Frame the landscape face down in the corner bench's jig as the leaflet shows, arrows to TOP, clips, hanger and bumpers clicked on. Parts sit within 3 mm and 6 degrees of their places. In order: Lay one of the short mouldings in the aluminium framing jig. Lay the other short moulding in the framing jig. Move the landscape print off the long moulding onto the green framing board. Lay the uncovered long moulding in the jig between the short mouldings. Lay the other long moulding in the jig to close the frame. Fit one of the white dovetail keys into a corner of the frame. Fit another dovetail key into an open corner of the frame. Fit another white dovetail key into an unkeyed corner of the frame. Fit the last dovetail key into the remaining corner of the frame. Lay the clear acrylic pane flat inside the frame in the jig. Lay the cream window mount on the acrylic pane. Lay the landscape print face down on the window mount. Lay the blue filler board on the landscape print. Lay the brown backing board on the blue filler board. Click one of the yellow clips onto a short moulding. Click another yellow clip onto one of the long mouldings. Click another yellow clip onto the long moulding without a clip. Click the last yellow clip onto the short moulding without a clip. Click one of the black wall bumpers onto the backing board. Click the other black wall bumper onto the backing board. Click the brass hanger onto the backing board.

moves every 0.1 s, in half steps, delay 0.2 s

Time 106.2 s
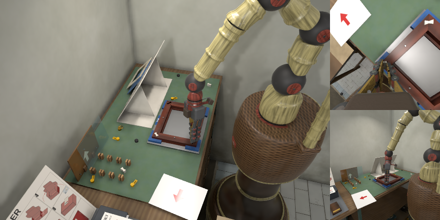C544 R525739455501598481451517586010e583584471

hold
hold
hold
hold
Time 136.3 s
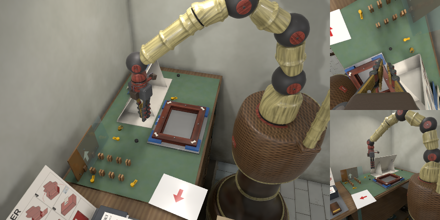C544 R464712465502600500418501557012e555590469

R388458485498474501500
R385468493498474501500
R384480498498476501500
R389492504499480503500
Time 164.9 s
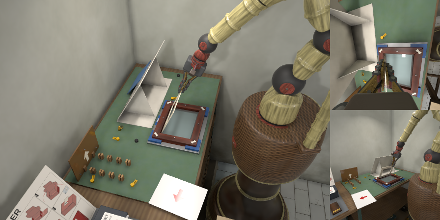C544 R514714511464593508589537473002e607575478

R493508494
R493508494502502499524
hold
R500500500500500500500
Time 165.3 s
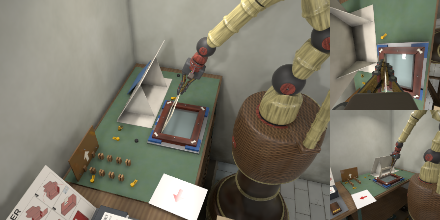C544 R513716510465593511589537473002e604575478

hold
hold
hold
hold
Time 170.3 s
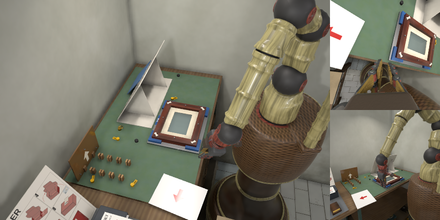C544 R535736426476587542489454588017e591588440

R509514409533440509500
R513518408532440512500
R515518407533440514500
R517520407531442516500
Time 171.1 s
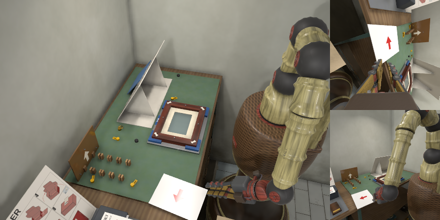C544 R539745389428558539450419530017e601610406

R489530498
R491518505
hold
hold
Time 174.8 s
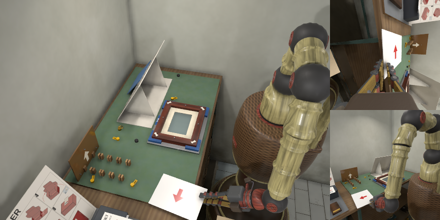C544 R532754389423553534451415521008e597619402

R497454503
R492430507
R486422509
R479418512
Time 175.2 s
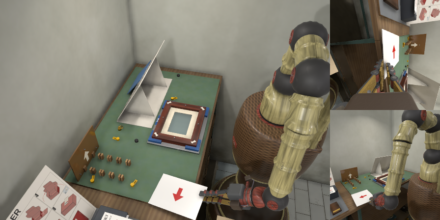C544 R531747390423554534451416522006e598613406

R473420514
R468424516
R464428519
R470442517
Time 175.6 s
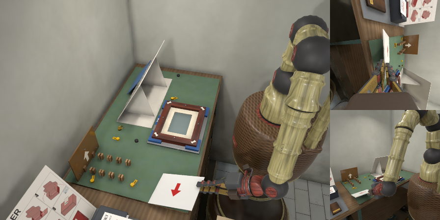C544 R526732392423554534451416522001e598602415

R479456512
R492476507
hold
hold
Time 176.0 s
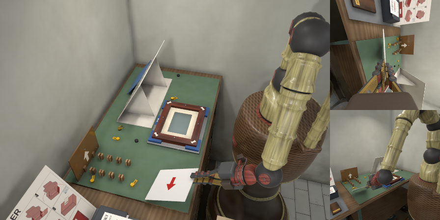C544 R521723394424555534450417522001e597596421

R501496502
hold
R500488513498504501500
R501474527495510498500
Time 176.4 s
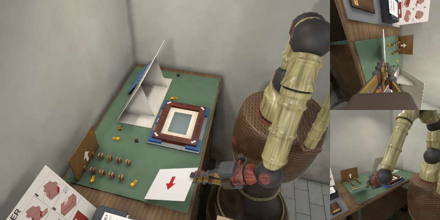C544 R521723394424555534450416522001e597596421

R502452546490518495500
R501432566485526493500
R500420583482532492500
R500416594480538492500
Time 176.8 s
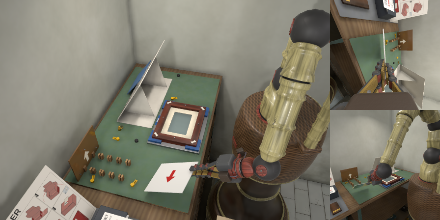C544 R521716402429559538450420533001e598589430

R501424602482544492500
R501438608481548490500
R499454615481552490500
R500470623484556491500
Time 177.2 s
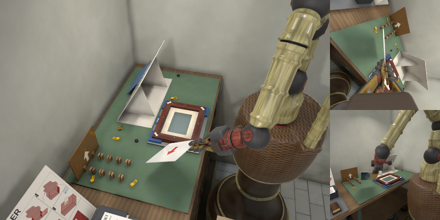C544 R521701421445569547458429556001e602578448

R500484628486558492500
R500494628486558492500
R502496627489560493500
R502498629493560494500
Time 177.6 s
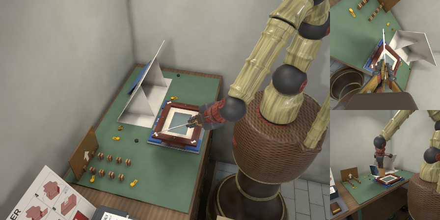C544 R520698445470578554480439577001e603574458

R504498626496558495500
R502498621498556494500
R502502604501550496500
R503512578501538496500
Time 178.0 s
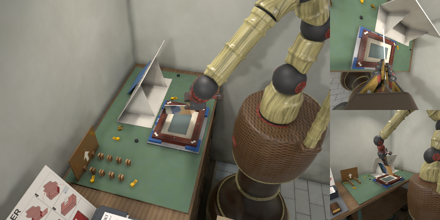C544 R520698470496582557509444582001e598574462

R502522546502522499500
R503526520
R505520507
R503508501500500500500
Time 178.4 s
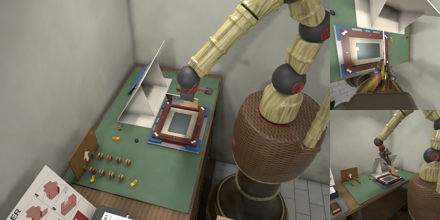C544 R520702480508582557523443579001e591576463

hold
hold
hold
hold
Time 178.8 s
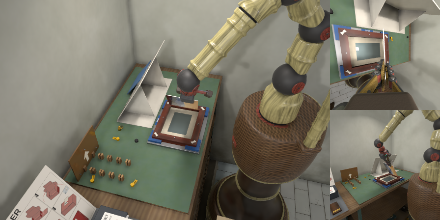C544 R520703480508582557523443579001e590576463

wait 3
R505498502
hold
R505512502
R504524501
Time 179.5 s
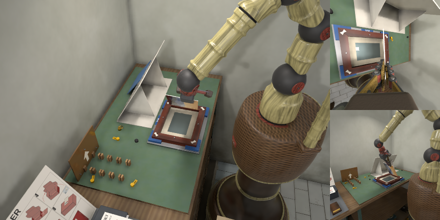C544 R521703480508582557523443579001e590576463

R505524502
R507508502
R510498503500500500500
R511496502
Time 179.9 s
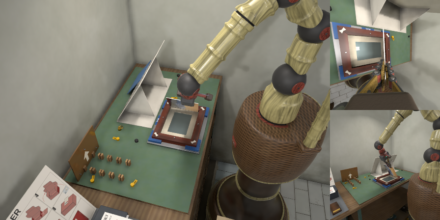C544 R521708480508582557523443579001e588578462

R502498506499502496500
R491500510497504492500
R486502514497508491500
R486506514499506492500
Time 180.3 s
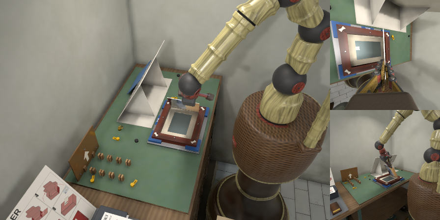C544 R521707481510582556523443579001e587578463

R492506514501504496500
R495504510499502498524
R500500506
hold
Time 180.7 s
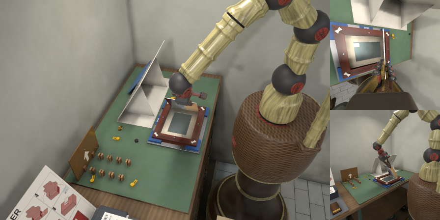C544 R519709483516582555523442579001e582579463

hold
hold
hold
hold
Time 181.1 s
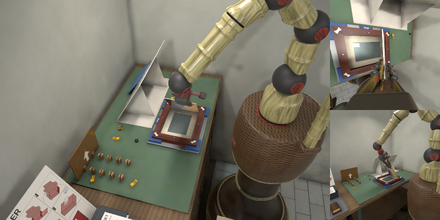C544 R519709483516582555523443579016e581579463

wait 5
R503498503
hold
hold
R498514484
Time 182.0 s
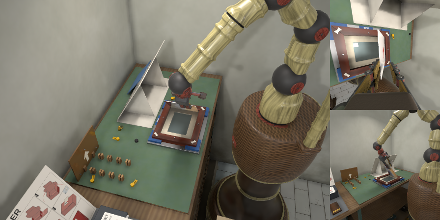C544 R519709483516582555523443579030e581579463

R491532465
R486552450
R485560446
R488570449
R491574457
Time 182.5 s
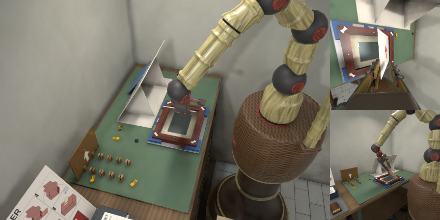C544 R517717476516582555523442578030e573585457

R493574469
R494570479
R497554486
R498538488
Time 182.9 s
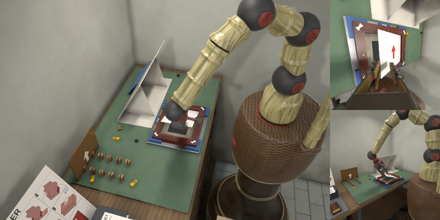C544 R514732467517581556523442578030e563594451

R497516486
R498502484
R496482482
R496468482
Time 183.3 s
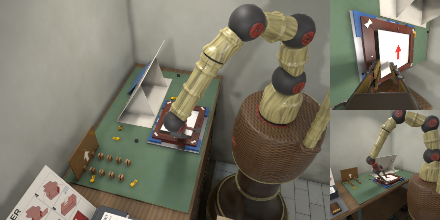C544 R513739464516582556523442578030e560598448

R496460482
R500462487
R500474494
hold
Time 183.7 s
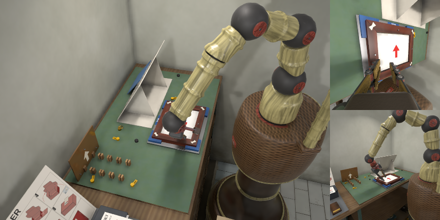C544 R512734460516582555523443579030e563595448

hold
hold
hold
R483490506498506505490
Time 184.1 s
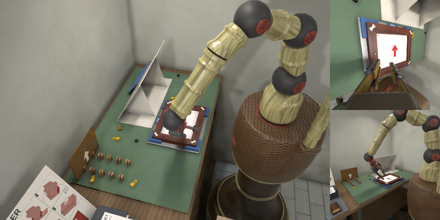C544 R512732459516582555523443579030e563594448

R458482509495516510500
R428474513493528515500
R410470516492536518500
R394464518489540521500
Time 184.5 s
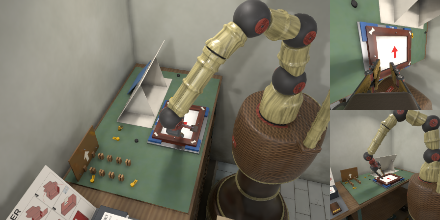C544 R507730460516584552531445578030e561594450

R388460520487542524500
R388458520488542526500
R388458520489542528500
R388460520490542525500
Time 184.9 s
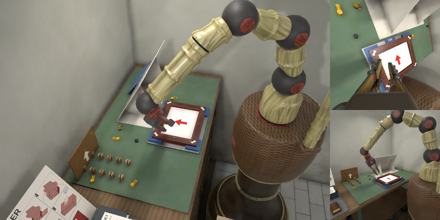C544 R485723463517590541559457568020e553596456

R386460520488544526500
R386464527488544526500
R390468538488546526500
R396478553488546526500
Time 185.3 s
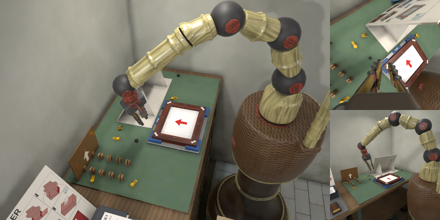C544 R462716467513595529583474549020e544600461

R403486567486546526500
R420500585487544524500
R436512600489542521500
R459528609489536517500
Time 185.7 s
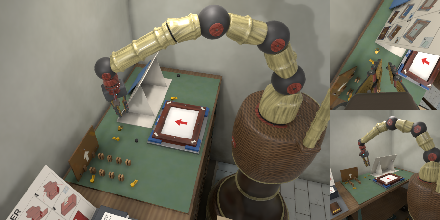C544 R440713478505598518597492521020e536607470

R475536613490530514500
R495544615491524510500
R506546615492520507500
R511548613494518507500
